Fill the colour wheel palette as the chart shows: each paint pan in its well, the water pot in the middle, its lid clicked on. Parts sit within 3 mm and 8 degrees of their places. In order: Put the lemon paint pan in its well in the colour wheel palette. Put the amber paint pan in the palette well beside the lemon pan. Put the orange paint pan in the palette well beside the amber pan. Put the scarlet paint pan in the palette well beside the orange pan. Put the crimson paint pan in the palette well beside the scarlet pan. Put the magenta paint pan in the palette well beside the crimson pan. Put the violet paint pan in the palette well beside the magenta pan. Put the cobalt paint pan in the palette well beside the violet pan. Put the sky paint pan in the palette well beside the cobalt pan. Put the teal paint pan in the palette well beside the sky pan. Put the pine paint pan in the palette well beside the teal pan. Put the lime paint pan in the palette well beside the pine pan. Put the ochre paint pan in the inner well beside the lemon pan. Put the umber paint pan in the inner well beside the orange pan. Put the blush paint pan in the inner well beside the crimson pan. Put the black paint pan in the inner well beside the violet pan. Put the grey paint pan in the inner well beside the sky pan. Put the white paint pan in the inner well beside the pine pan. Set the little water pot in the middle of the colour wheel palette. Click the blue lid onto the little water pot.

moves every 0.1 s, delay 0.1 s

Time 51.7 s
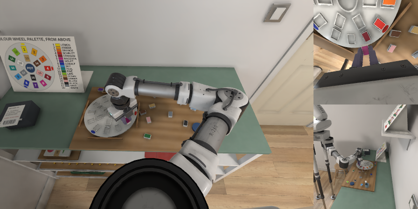C553 R462651338500600500575500566018e553592317 E493553

R472512494500517501500
R485513496500513501500
R494509499500508501500
R498503499500503500500
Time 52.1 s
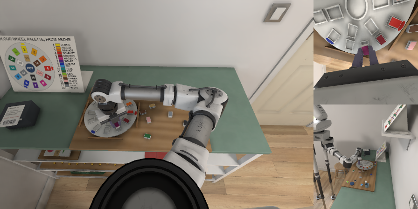C553 R452655335500600500588500548018e543597323 E493553

R500500500
hold
hold
R501505500
R501509500
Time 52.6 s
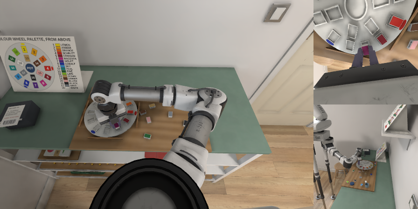C553 R452656335500600500588500547018e542598323 E493553

R500511500e501502499
R500509500
R499507500
R499506500
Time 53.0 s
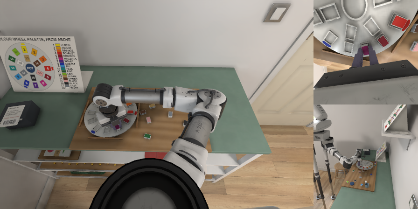C553 R452660335500600500588500547018e542599323 E493553

hold
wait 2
R499501500500500500515
hold
hold
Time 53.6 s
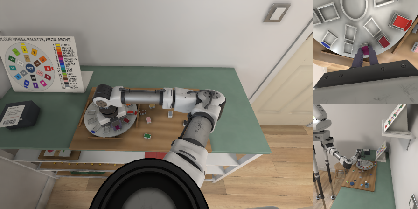C553 R452661335500600500588500547018e542600323 E493553

hold
hold
hold
R500496500
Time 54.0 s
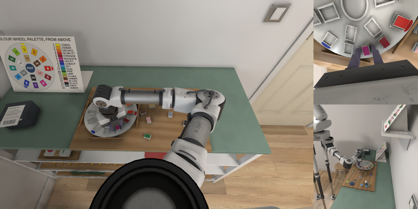C553 R452661335500600500588500547033e542600323 E493553

R500489500
R497483506500498500500
R491480516500495500500
R484482529500490500500
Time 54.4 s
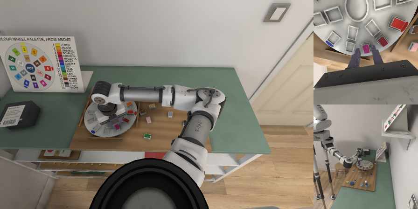C553 R451656337500600500587500549033e541599324 E493553

R478488540500486500500e476487516
R475494546500484500500e470487517
R474498547501483500500e467490516
R474499547501483500500e466492514
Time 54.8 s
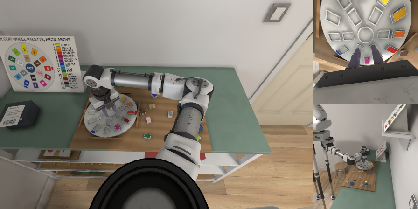C553 R442652353500600499576500565033e532594330 E493553

R474500547501483500500e463493513
R474500548501483500500e463492511
R474501548501483501500e460494510
R474501548501483501500e457495508
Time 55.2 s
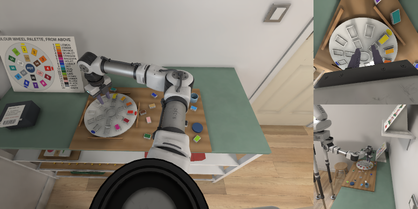C553 R431652372500600499559500581033e517590335 E493553

R474501548501483500500e452495506
R475504545501483500500e450497503
R478509540501483500500e451499500
R484513531501484500500
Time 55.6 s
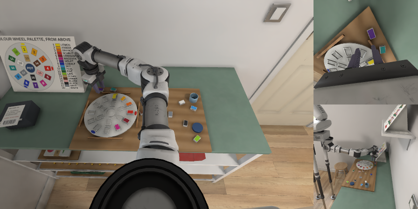C553 R421653390500600499538501593033e498588338 E493553

R490515519502487500500
R496513509502492500500
R499508503
hold
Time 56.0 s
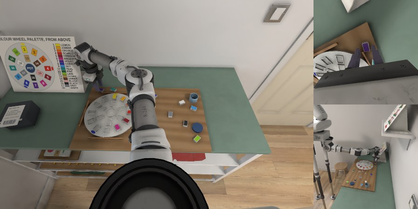C553 R417658397500600500523500597033e485590337 E493553

hold
hold
R500505500500499500500
R499510500500498500500
R499512500
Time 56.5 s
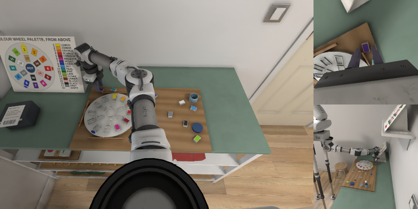C553 R417659397500600500522500597033e485590337 E493553

R499509500
R500505500
hold
hold
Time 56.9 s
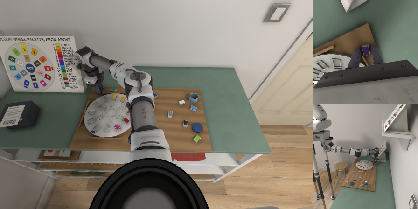C553 R417663397500600500521500598033e484592337 E493553

R500500500500500500467
hold
hold
hold
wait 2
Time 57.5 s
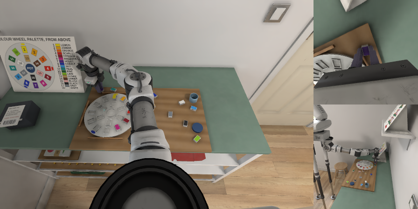C553 R417663397500600500521500598019e484593337 E493553

R500499500
R500494500
R500488499500501500500
R501480496500506500500
